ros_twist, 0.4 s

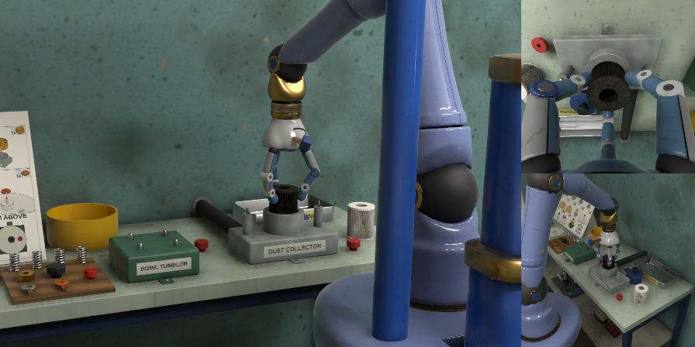R 436 108 120, 1 0 -100, 48 88 1, 50, tips 0 -32 146, 29 16 146, -29 17 146. Base. Camera -1069 747 521, 91 -36 -22, -36 -93 1

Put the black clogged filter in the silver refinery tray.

twist: {linear: {x: 0.014, y: -0.004, z: 0.111}, angular: {x: 0.00, y: 0.00, z: 0.00}}
gripper: {position: 0.035}
thumb: {thumb_x: 0.000, thumb_y: 0.000, thumb_z: 0.000}
index: {index_x: 0.000, index_y: 0.000, index_z: 0.000}
middle: {middle_x: 0.000, middle_y: 0.000, middle_z: 0.000}
cmd_vel: {linear: {x: 0.000, y: 0.000}, angular: {z: 0.000}}
